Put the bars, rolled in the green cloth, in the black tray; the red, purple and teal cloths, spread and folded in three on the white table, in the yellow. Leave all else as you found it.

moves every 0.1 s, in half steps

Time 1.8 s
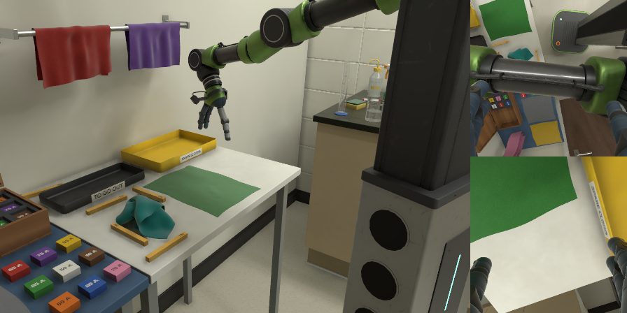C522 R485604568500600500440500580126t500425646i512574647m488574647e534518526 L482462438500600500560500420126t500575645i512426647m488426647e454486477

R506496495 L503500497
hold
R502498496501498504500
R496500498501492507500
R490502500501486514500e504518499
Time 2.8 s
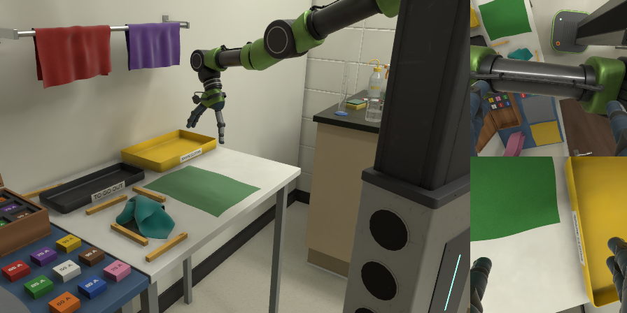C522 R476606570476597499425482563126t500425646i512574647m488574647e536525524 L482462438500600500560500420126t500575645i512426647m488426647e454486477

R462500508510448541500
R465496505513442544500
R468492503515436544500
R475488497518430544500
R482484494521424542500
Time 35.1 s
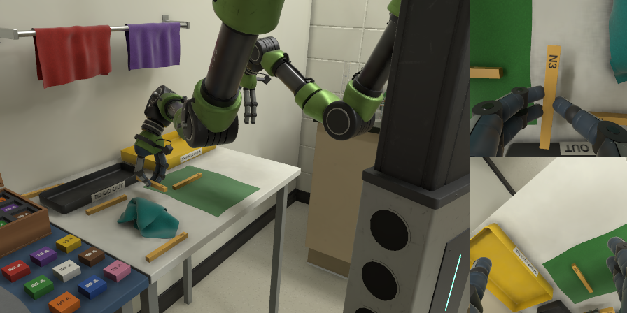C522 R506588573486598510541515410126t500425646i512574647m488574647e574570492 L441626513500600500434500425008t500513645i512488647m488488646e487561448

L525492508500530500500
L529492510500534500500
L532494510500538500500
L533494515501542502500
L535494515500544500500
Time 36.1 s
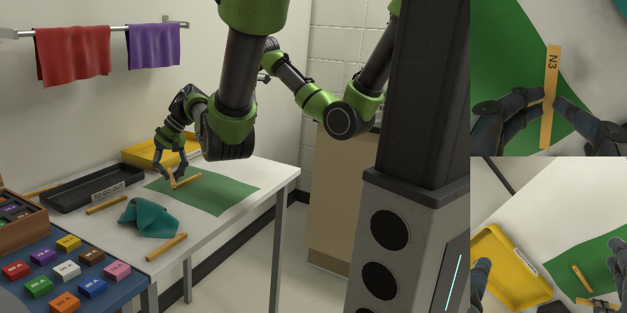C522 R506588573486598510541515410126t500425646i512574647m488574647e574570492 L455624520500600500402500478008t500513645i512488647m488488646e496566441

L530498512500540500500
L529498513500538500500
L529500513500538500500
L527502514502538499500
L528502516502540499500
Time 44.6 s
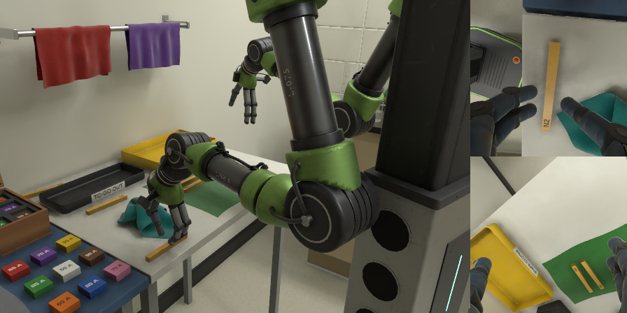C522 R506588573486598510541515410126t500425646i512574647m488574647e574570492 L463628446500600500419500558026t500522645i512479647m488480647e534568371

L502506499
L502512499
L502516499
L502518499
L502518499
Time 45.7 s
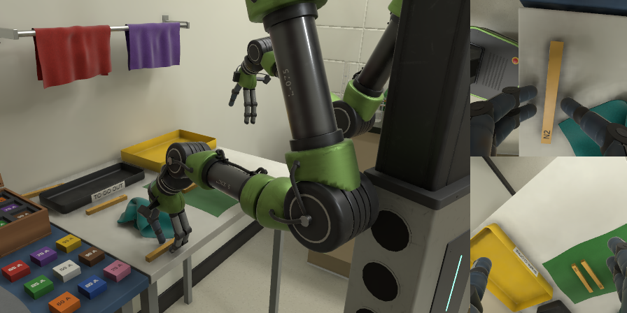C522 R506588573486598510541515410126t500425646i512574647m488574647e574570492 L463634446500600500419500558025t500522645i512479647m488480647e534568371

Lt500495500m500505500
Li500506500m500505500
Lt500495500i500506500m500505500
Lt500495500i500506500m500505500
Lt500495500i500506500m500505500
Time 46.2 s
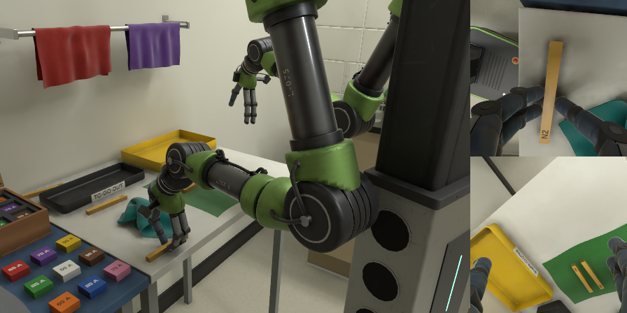C522 R506588573486598510541515410126t500425646i512574647m488574647e574570492 L463634446500600500419500558011t500515646i512487647m488487647e534568371

Lt500495500i500506500m500505500
Lt500498499i500502499m500502499
Lt500494497i500505497m500505498
Lt500490495i500508496m500507496
Lt500489495i500509496m500508496
Lm500508497
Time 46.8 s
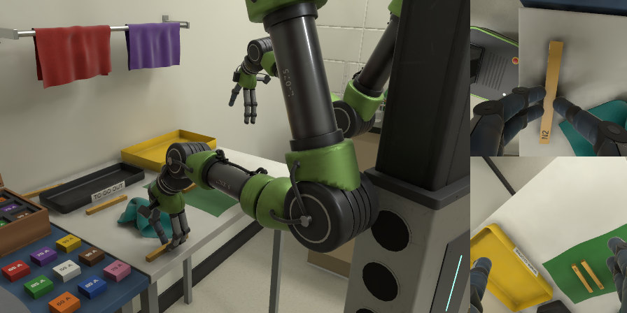C522 R506588573486598510541515410126t500425646i512574647m488574647e574570492 L463634446500600500419500558008t500513645i512489647m488488646e534568371

hold
hold
L502492499
L502482499
L503468500
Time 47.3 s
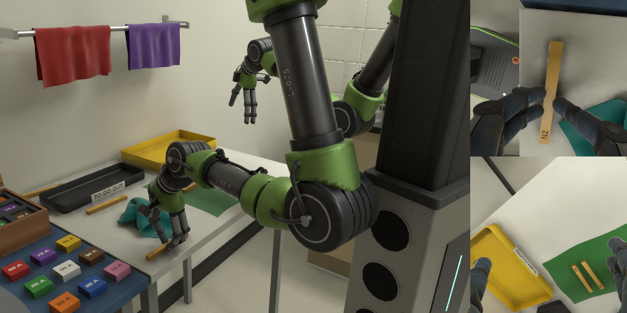C522 R506588573486598510541515410126t500425646i512574647m488574647e574570492 L463633446500600500419500558007t500513645i512489647m488488646e534568371

L501458502
L503450503
L504448505
L505450506
L504458507
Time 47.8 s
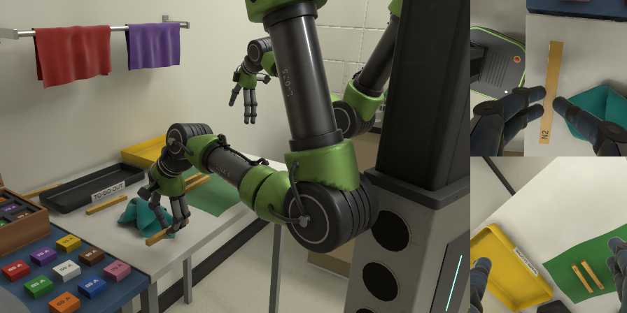C522 R506588573486598510541515410126t500425646i512574647m488574647e574570492 L463622447500600500419500558007t500513645i512489647m488488646e533568370

L505468519
L508476532
L513480554
L517482571
L521484592
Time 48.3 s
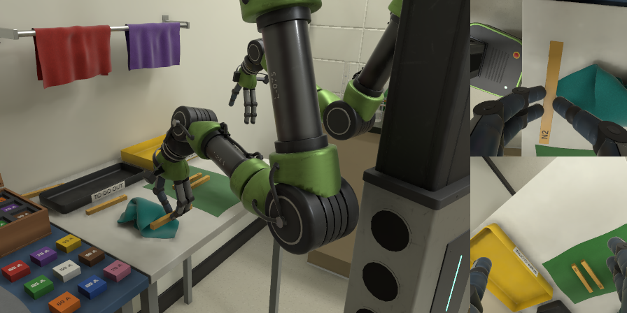C522 R506588573486598510541515410126t500425646i512574647m488574647e574570492 L465617455500600500419500558007t500513645i512489647m488488646e526571373

L524486605
L523488613
L524490615
L520492610
L517492603
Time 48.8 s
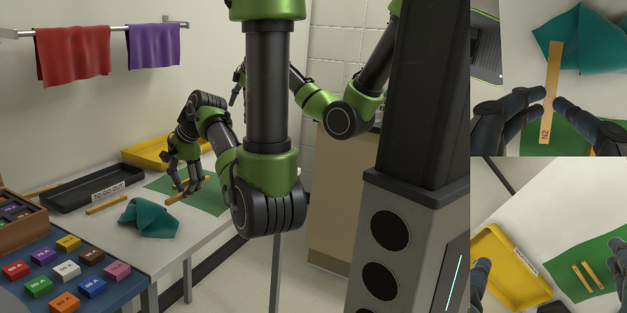C522 R506588573486598510541515410126t500425646i512574647m488574647e574570492 L470615479500600500419500558007t500513645i512489647m488488646e512576389

L510496595
L508502592
L504510590
L501516592
L498522595
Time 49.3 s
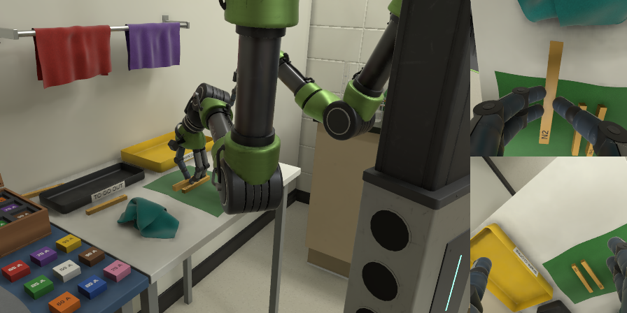C522 R506588573486598510541515410126t500425646i512574647m488574647e574570492 L471616500500600499419500558007t500513645i512489647m488488646e506576408

L498526595
L496528593
L495530589
L493530583502498499500
L494528575
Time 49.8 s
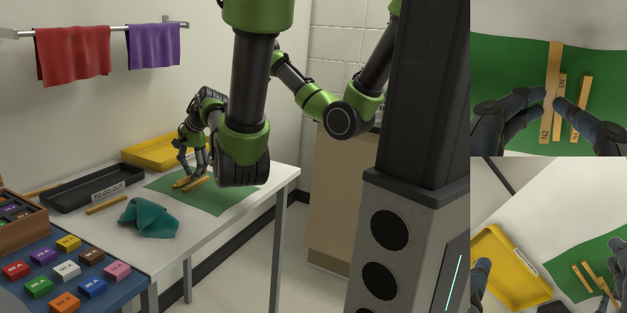C522 R506588573486598510541515410126t500425646i512574647m488574647e574570492 L470623521500600499419501558007t500513645i512489647m488488646e503573427

L494526565
L496522555
L496516539
L497510525501500502500
L500504513
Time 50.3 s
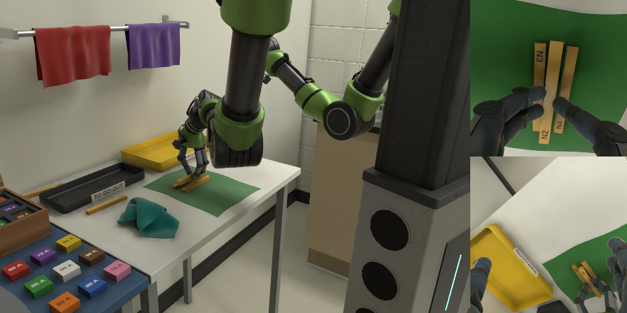C522 R506588573486598510541515410126t500425646i512574647m488574647e574570492 L469628533501600499418501557007t500513645i512489647m488488646e501568438

hold
hold
hold
L499500498
L499502498500498500500
L499506498
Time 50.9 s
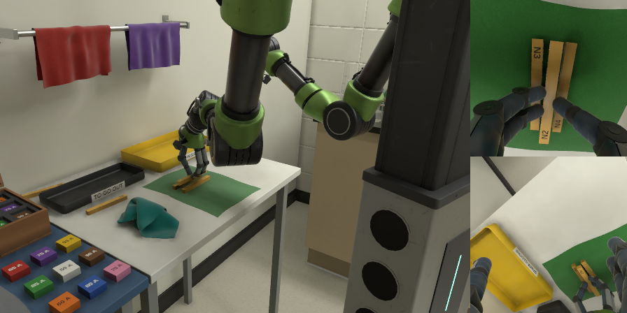C522 R506588573485598510541515410126t500425646i512574647m488574647e574570492 L469628533500600500418500557007t500513645i512489647m488488646e501568439

L500508497
L500510497501498502500
L502510499
L502508499500498500500
L502506499500498500500
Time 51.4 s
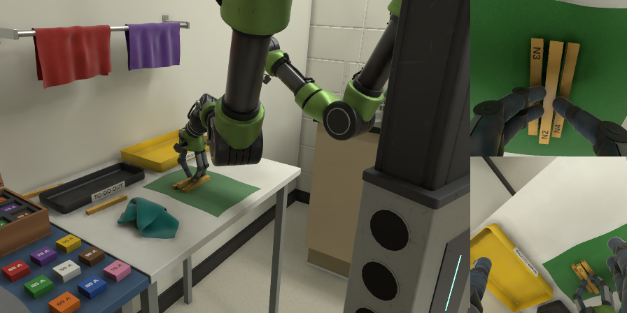C522 R506588573485598510541515410126t500425646i512574647m488574647e574570492 L469631533500600500417500556007t500513645i512489647m488488646e501568439

hold
hold
hold
L500498497t500493497i500507497m500507497
Lt500498499i500502499m500502499
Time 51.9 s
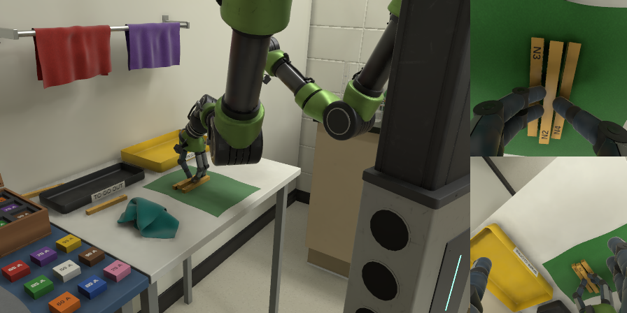C522 R506588573485598510541515410126t500425646i512574647m488574647e574570492 L469631534500600500417500555008t500513645i512489647m488488646e501568439

Lt500501500i500499500m500499500
Lt500502500i500498500m500497500
Lt500503500i500497500m500496500
Li500497500
Lt500501500i500496500
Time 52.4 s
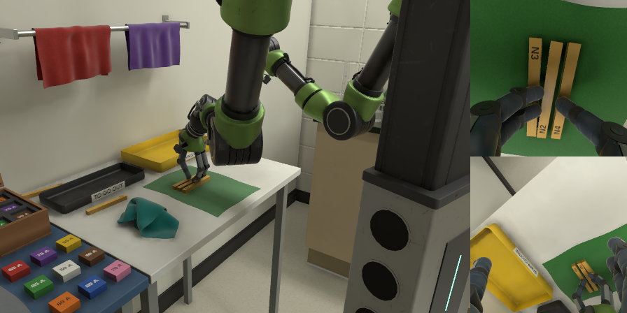C522 R506588573485598510541515410126t500425646i512574647m488574647e574570492 L469631533500600500417500555014t500517645i512486647m488485646e501568439

hold
hold
hold
L500494497t500501500i500499500m500499500
L499488496i500498500m500498500
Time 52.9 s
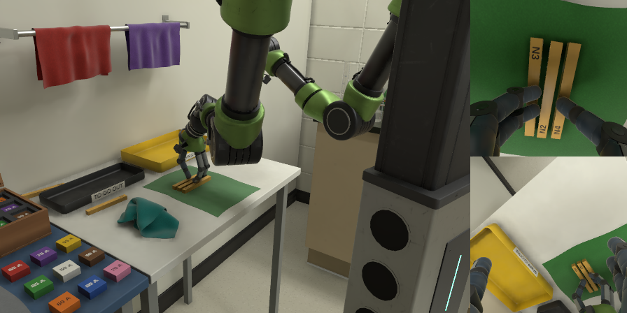C522 R506588573485598510541515410126t500425646i512574647m488574647e574570492 L469631533500600500417500555016t500517645i512483647m488484646e501568439

L496480495t500502500
L494474492t500502500m500498500
L492472491
L491474489t500502500i500499500
L484482487
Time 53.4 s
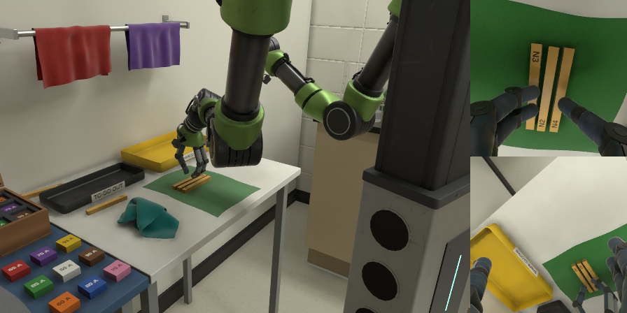C522 R506588573485598510541515410126t500425646i512574647m488574647e574570492 L467626532500600500417500555021t500519645i512481647m488481647e500568438

L476490481
L460494470
L444496460500502500500m500499500
L427496449
L414496439500502500500
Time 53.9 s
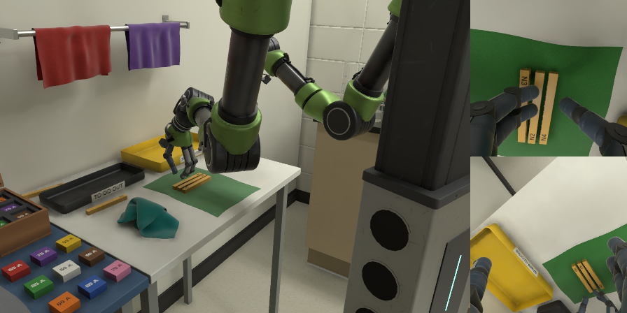C522 R506588573485598510541515410126t500425646i512574647m488574647e574570492 L458625526500600500417500556022t500520645i512481647m488481647e498570433

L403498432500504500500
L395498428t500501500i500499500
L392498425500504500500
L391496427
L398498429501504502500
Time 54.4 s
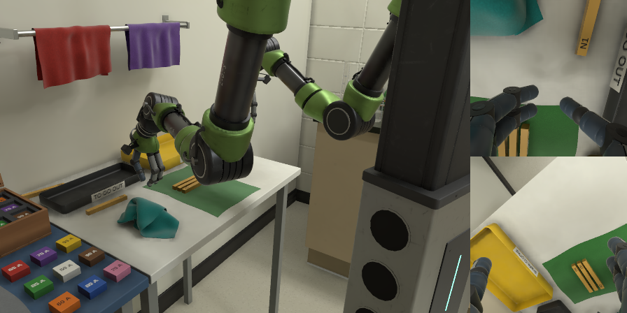C522 R506588573485598510541515410126t500425646i512574647m488574647e574570492 L435624511501600500419501558024t500521645i512480647m488480647e493572426

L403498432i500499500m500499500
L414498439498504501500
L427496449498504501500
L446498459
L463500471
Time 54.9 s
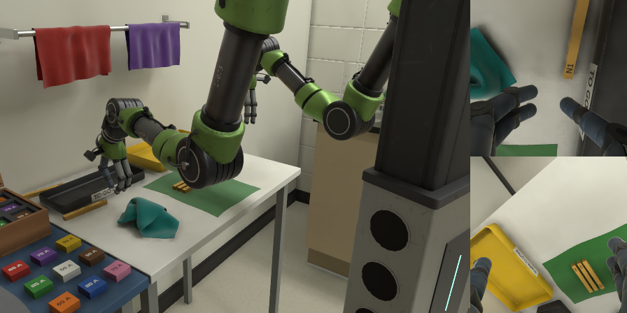C522 R506588573486598510541515410126t500425646i512574647m488574647e574570492 L417624498500600500420501560025t500521645i512479647m488479647e488572423

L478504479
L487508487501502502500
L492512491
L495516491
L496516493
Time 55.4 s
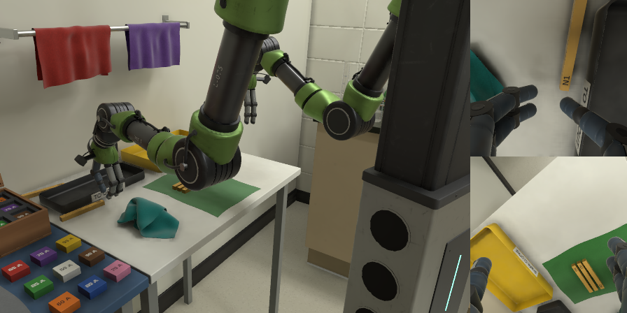C522 R506588573486598510541515410126t500425646i512574647m488574647e574570492 L413627495500600500421500561025t500521645i512479647m488479647e487572422

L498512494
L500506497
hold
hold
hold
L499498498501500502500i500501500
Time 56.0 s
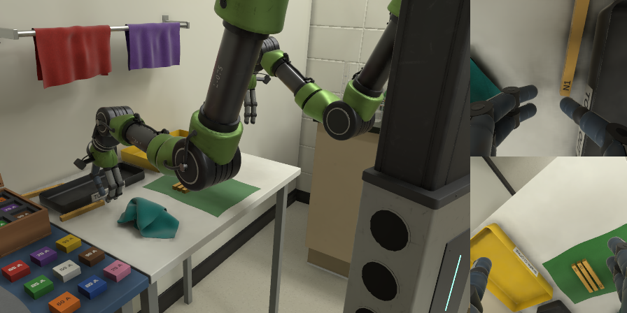C522 R506588573486598510541515410126t500425646i512574647m488574647e574570492 L413628495500600500421500561025t500521645i512479647m488479647e487572422

L496500498504500505500m500501500
L491502495508498509500t500497499i500503499m500503499
L489502493509498514500t500498500i500502500m500502500
L486502493511498517500t500498499i500503499m500502499
L485502494512498518500t500499501i500501501m500501501
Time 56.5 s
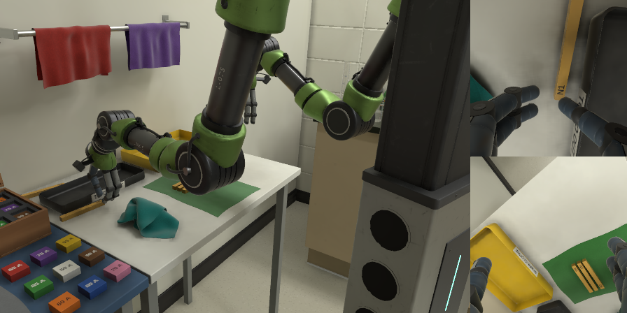C522 R506588573486598510541515410126t500425646i512574647m488574647e574570492 L411629494493600505421491560021t500519645i512482646m488481646e489573419

L485504491512498518500t500499500i500502500m500502500
L484504493514498517500t500499501
L488502495511498514500t500498499i500503499m500502499
L491502495508498509500t500501500i500501500m500501500
Lt500500501i500499500
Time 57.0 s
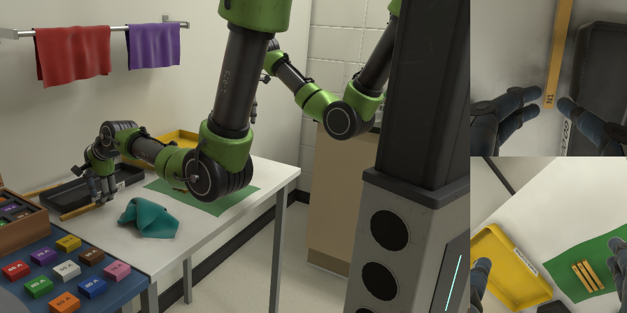C522 R506588573486598510541515410126t500425646i512574647m488574647e574570492 L407630494481597513422477558017t500518645i512484646m488483646e493574415

L500500497503500503500t500500501
Li500499500
hold
hold
L502500499
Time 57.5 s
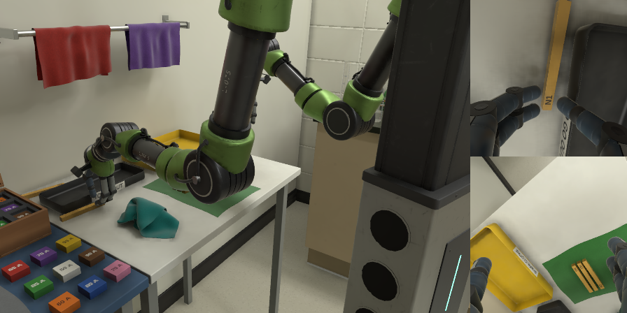C522 R506588573486598510541515410126t500425646i512574647m488574647e574570492 L407630493480597514422476557017t500518646i512483646m488483646e493574415

L502504499
L500506497
L500508497
L500510497
L499512498
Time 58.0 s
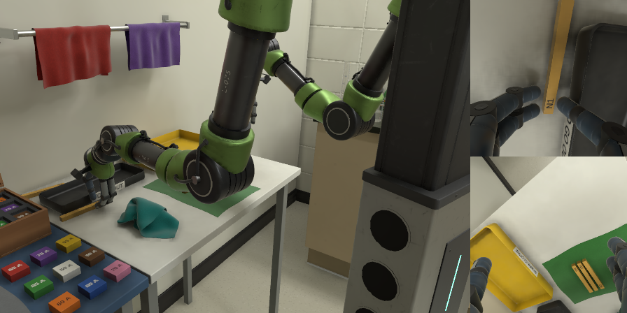C522 R506588573486598510541515410126t500425646i512574647m488574647e574570492 L407632493480597514422476557017t500518646i512483646m488483646e493574415

L499510498
hold
L502502499
hold
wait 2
Lt500495500i500504500m500505500
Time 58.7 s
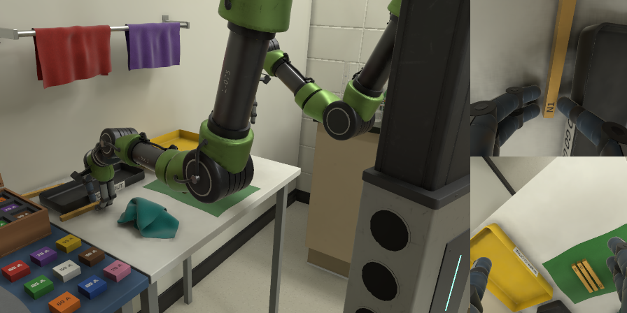C522 R506588573486598510541515410126t500425646i512574647m488574647e574570492 L406633493480597514422476557017t500518646i512483646m488484646e493574415

hold
Lt500494500i500504500m500505500
Lt500494500i500505500m500505500
Lt500500499m500501500
Lt500501499i500505500m500500499
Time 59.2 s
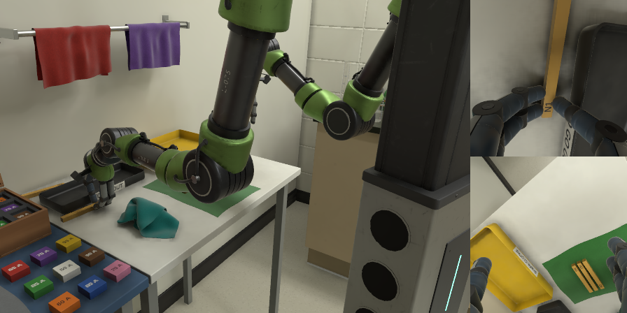C522 R506588573486598510541515410126t500425646i512574647m488574647e574570492 L406633493480597514422476558008t500514646i512488647m488487647e493574415

Lt500495498i500501499m500504498
Lt500490497i500503498m500506498
Lt500486495i500505497m500509497
Lt500493498i500503499m500506499
Lm500504499
